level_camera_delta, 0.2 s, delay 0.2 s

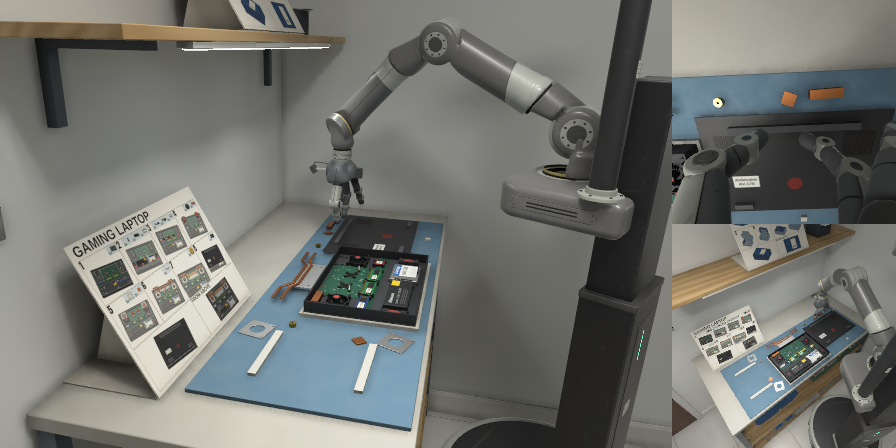R 26 509 1617, 0 100 0, 32 0 95, 40, tips 0 -33 176, 30 125 157, 0 31 178, -30 125 157. Base. Camera 593, 1 32 95, 100 -2 0

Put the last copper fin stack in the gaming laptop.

R468511578500484500501t500500500i500499501m500500500r500500500 B500500500
